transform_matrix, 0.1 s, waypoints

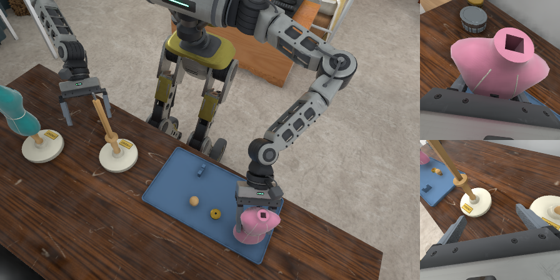R 470 -130 99, 55 54 -63, 70 -72 0, 110. L 556 470 98, 67 29 -69, 39 -92 0, 69. Base. Camera 794 389 794, -52 -17 -84, -43 90 8
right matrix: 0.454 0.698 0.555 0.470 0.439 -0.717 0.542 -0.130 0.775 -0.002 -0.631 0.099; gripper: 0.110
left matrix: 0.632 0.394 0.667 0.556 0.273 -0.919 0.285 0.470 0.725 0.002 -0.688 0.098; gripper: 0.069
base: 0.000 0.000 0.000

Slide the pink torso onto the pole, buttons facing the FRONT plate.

right matrix: 0.458 0.694 0.556 0.470 0.436 -0.720 0.539 -0.130 0.775 -0.004 -0.632 0.099
left matrix: 0.659 0.290 0.694 0.548 0.201 -0.957 0.210 0.386 0.724 0.001 -0.689 0.200; gripper: 0.059
base: -0.001 0.000 0.000
